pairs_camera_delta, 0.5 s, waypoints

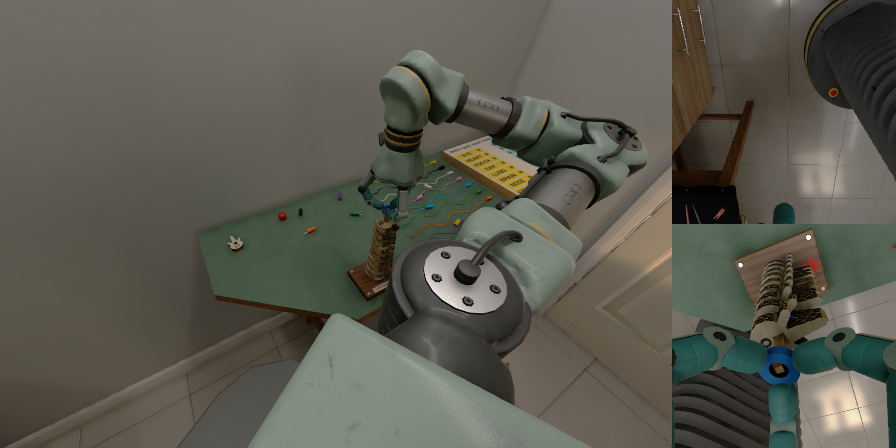R 109 -27 560, -1 72 69, 94 25 -25, 19, tips 0 -20 132, 15 6 131, -15 8 132. L -403 279 92, 0 72 70, 50 -60 62, 142, tips 0 82 147, 71 -41 147, -71 -41 147. Base. Head -60 44. Camera 605, 0 -72 -70

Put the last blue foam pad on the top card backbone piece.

R: position x=+0 y=+16 z=+15 rotation rx=-0.1 ry=+0.0 rz=+0.0 grip=-15 thumb thumb_x=+0 thumb_y=+2 thumb_z=-1 index index_x=-3 index_y=+0 index_z=-2 middle middle_x=+3 middle_y=-1 middle_z=-1 | L: position x=+0 y=+0 z=+0 rotation rx=+0.0 ry=+0.0 rz=+0.0 | base forward=+0 left=+0 turn_left=+0.0
